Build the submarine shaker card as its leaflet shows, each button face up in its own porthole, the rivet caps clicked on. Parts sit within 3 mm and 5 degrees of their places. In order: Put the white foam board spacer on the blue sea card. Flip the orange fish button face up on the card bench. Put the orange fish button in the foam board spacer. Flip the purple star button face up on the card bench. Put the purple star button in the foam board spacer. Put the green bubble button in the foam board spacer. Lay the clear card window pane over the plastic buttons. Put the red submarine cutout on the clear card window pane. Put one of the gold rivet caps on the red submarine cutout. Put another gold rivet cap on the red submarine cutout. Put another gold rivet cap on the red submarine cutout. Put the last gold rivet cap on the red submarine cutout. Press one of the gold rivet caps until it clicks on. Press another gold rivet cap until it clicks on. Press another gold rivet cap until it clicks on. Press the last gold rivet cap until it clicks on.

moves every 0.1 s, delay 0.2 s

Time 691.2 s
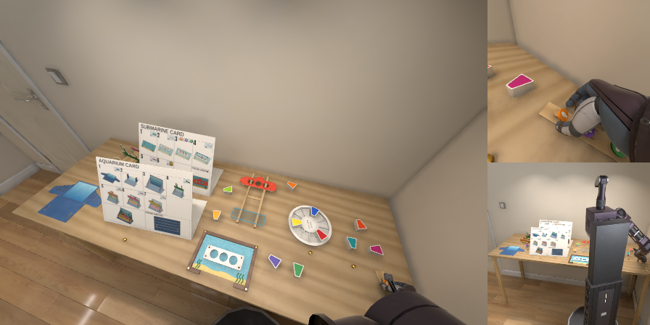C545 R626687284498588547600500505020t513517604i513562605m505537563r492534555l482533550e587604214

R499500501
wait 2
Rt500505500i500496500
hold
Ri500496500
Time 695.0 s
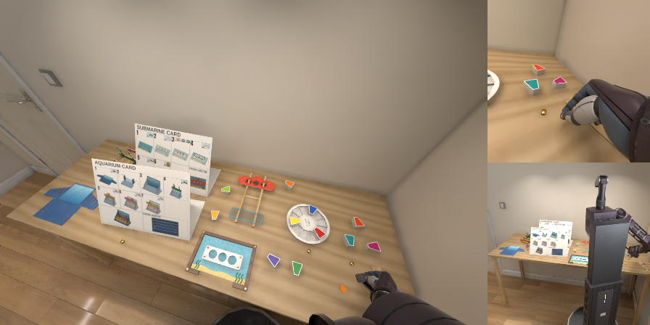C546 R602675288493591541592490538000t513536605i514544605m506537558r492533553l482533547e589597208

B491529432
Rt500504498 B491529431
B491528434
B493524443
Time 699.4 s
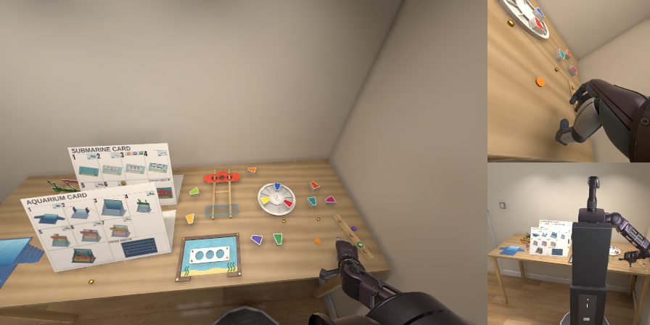C545 R587680307529595512519482596019t514517590i514561591m506537562r492534555l482533550e599598235

R490503512494485490500
R489503511493486490500
R488504512493486490500
R488504513494487491500
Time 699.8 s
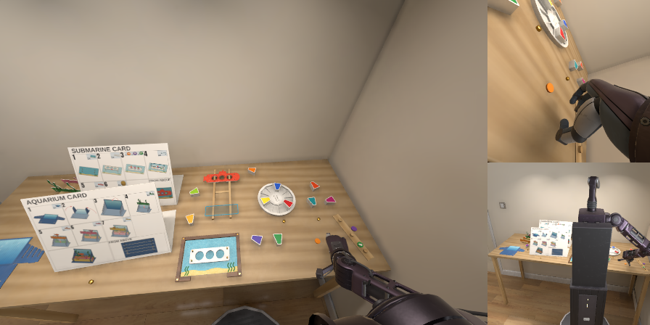C545 R584681312540591511496490599019t513517591i514562591m506537562r492534556l482533550e599599242

R487506514496489493500
R487507515497493496500
R490505511
R494502505499499500500
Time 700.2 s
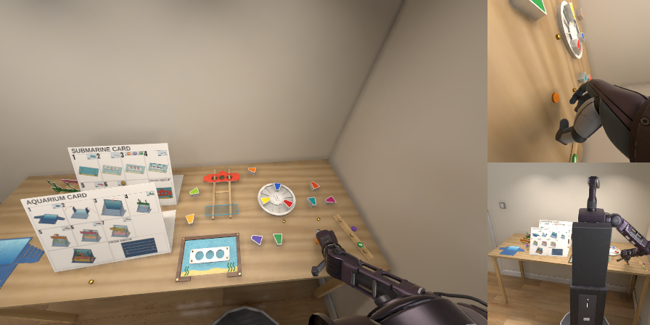C545 R580683317548587512478499598019t513517591i514562591m506537562r492534556l482533550e597602248

hold
hold
hold
hold
R499501502502500495500
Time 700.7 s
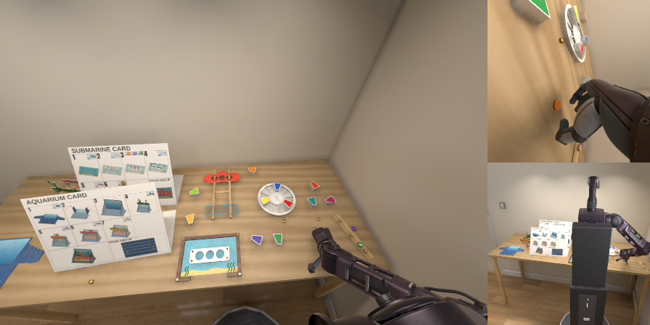C545 R578684319548587511477500597019t513517591i514562591m505537562r492534556l482533550e595604251

R499504504503500489500e490511503
R499506506504500485500e483516505
R499506508504500483500e480519505
R498506507503500485500
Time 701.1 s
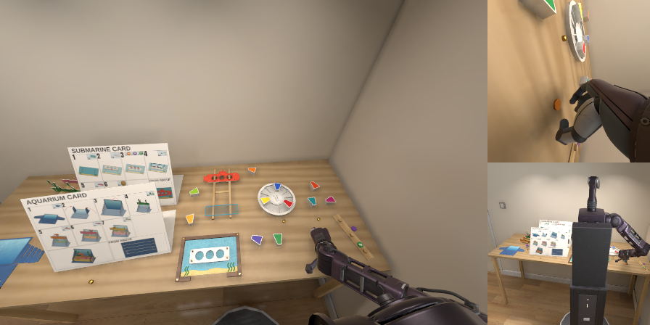C545 R578685321557581514477500597019t513517591i514562591m505537562r492534556l482533550e593606251

R498507506503500487500
R499509504
R499510501501500497500
R499507500
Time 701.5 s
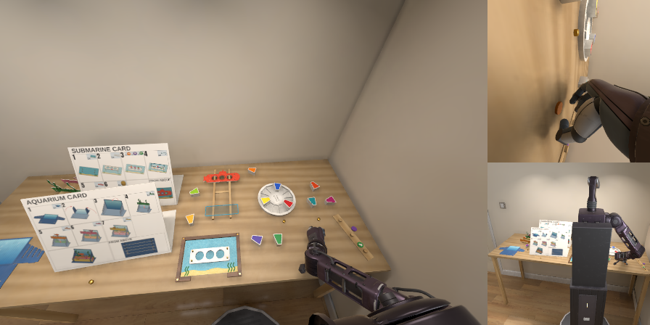C545 R578688323572568517477500597019t513517591i514562591m505537562r492534556l482533550e586613253

hold
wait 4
R499501500
hold
R499501500
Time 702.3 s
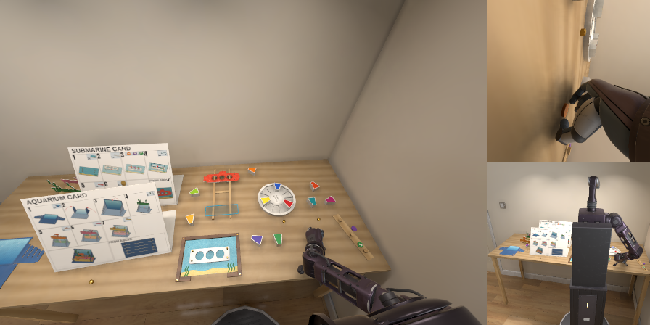C545 R578690324572567517477500597019t513517591i514562591m505537562r492534556l482533550e583615253

R499502500
Rt501500500
hold
Ri500500501
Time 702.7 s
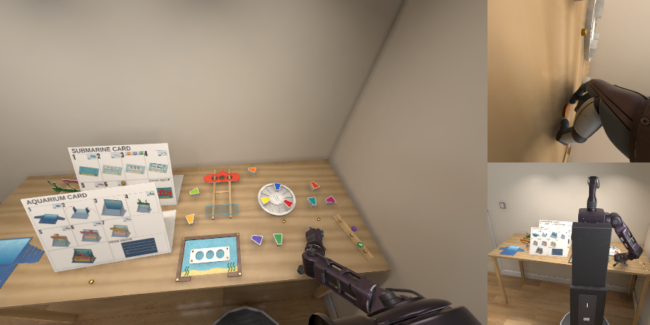C545 R578691324572567517477500597019t513517591i514562591m505537562r492534556l482533550e583616253

Rt502500500
hold
Rt503500500
Rt502505500i501495500
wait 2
Ri500495500
R500501499t501502500
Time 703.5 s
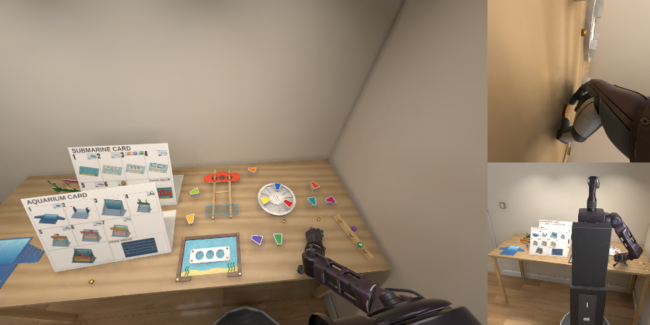C545 R578691324572567517477500597016t513520590i514559591m505537562r492534556l482533550e583616253

Rt501498500i501495500
Rt500497500i500495500
hold
Ri501495500
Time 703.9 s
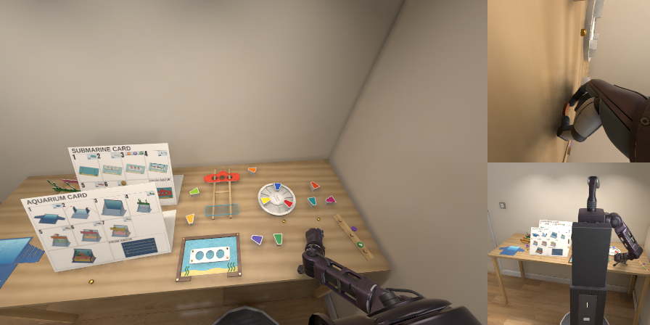C545 R578691324572567517477500597012t514522590i514555591m506537562r492534556l482533550e583615253

Ri501495500
Rt500499500
Ri500495500
Ri500495500
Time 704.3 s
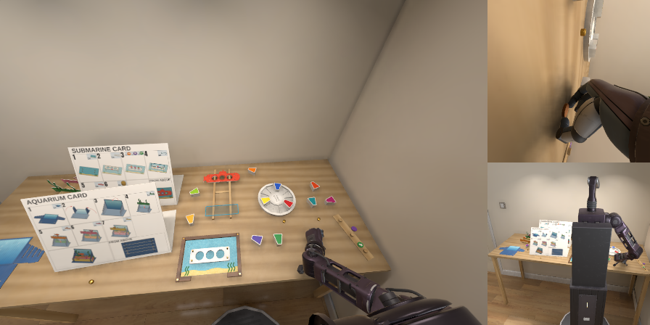C545 R578691324572567518477499597013t514519590i515552592m506537562r492534556l482533550e583615253

Ri501495500
Ri501495500
R500501498i501494499
Ri500496499
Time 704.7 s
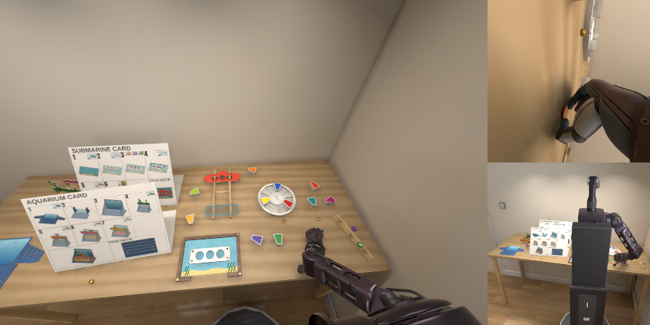C545 R578691324572567518477499597012t514518590i515548592m506537562r492534556l482533550e583615253

R500502499t500503499i500498498m500500499r500500499l501500499
Rt501505499i501498498m500500497r500500497l501500498
hold
Ri501497499m500500497l500500498
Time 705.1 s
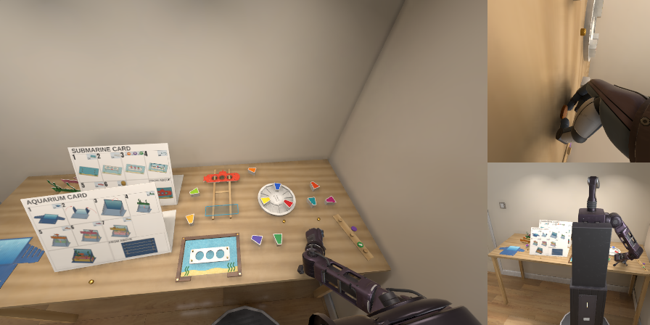C545 R579691324572567517477500597010t513519590i516546591m506537562r492534555l482533550e583615253

Rm500500497r500500498l500500498
Rr500500498
Rm500500497r500500498l501501498
hold
R499500500t501501500i500498500m500500499
Rt500500499i500499500m500500502r500500501l500499501
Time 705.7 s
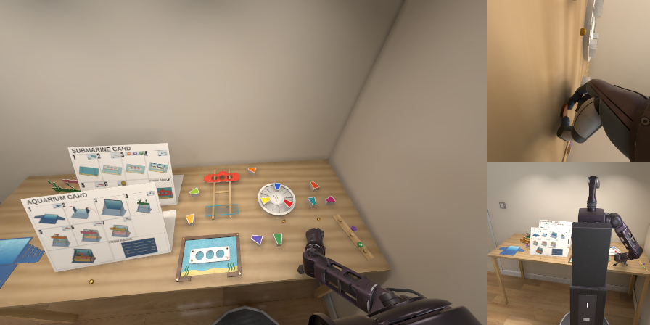C545 R579690324572567517477500597008t513521590i516547591m506537556r492533551l482533546e583615253

Rt500498500i500502500m500500502
Rt500495500i500504499
Rt499491501i498515500m500500502r500500501l500500501
Rt500491500i498517499m500500503r500500502l500500501
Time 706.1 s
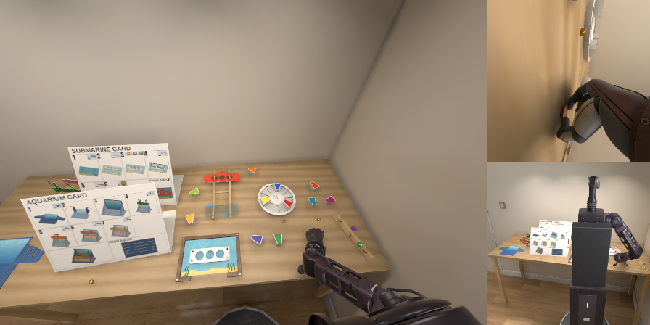C545 R579690324572567517477500597010t513520590i516548591m506537557r492533552l482533547e583615253

R499500500t500498500i497515499m500500503l500500502
Rt501504500i499504500m500500503
Ri500498501r500500501
Rr500500501l500500501
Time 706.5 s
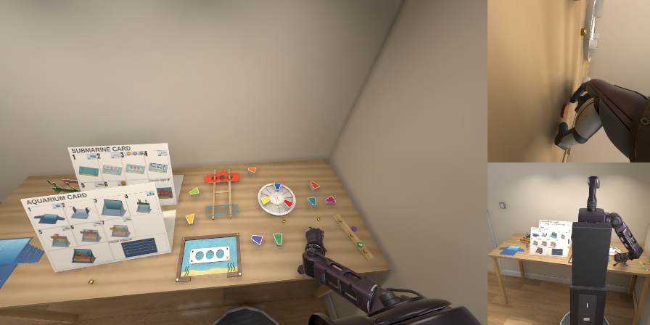C545 R578691324572567517477500597026t513513591i514565590m506537560r492533554l482533548e583615253

Rl500500501
Rr500501501
hold
hold
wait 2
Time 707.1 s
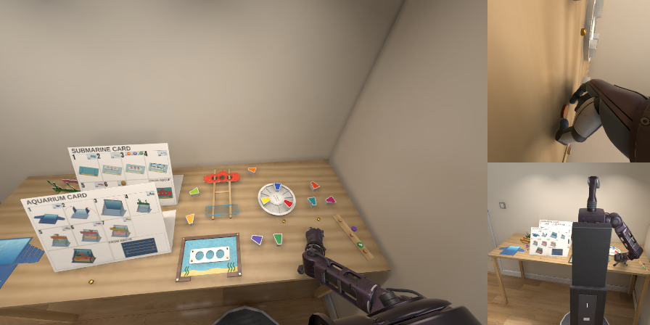C545 R578691324572567517477500597020t514517591i514562592m506537562r492534555l482533550e583615253

hold
hold
R499500499
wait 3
R497500498
R495500496
hold
R498500498
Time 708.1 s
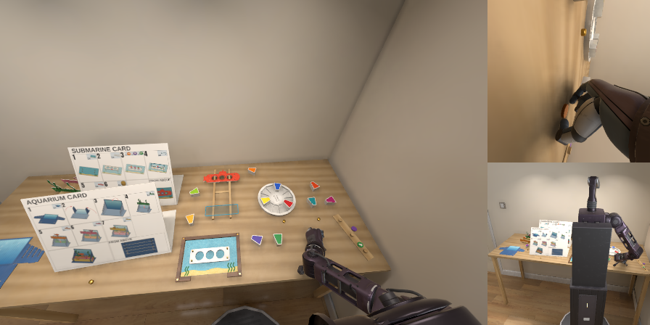C545 R578691323572567517477500597020t513517591i514562592m506537562r492534555l482533550e583615253

hold
R499500500t501500499
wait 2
Rt500504500i500495500
hold
Ri500495500
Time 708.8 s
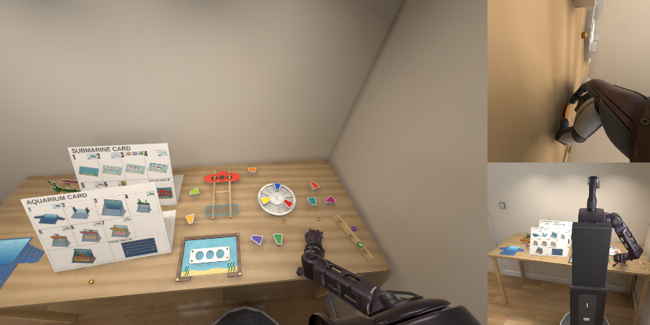C545 R577691322572567517477500597020t514517590i514562592m506537562r492534555l482533550e583616252

Rt501502501i501495500
Rt501502500i501495500
Rt500498500i501495500
Rt500497500i501495500
